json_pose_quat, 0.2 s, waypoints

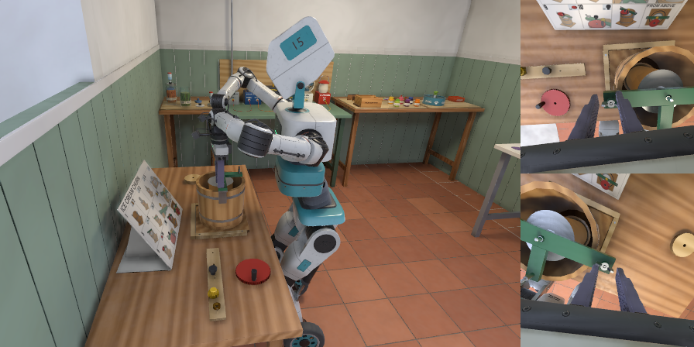R 393 -110 258, -1 -1 -100, 36 -93 1, 34. L 383 158 258, 0 0 -100, 20 -98 0, 34. Base. Camera 323 1286 823, -8 -90 -42, -100 7 4
{"right": {"position": [0.393, -0.110, 0.258], "rotation": [0.005, 0.983, 0.182, -0.005], "gripper": 0.034}, "left": {"position": [0.383, 0.158, 0.258], "rotation": [0.000, 0.995, 0.099, 0.002], "gripper": 0.034}, "base": [0.000, 0.000, 0.000]}

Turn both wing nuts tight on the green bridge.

{"right": {"position": [0.419, -0.101, 0.258], "rotation": [0.001, 0.972, 0.233, -0.001]}, "left": {"position": [0.356, 0.153, 0.258], "rotation": [0.001, 0.989, 0.149, -0.001]}}
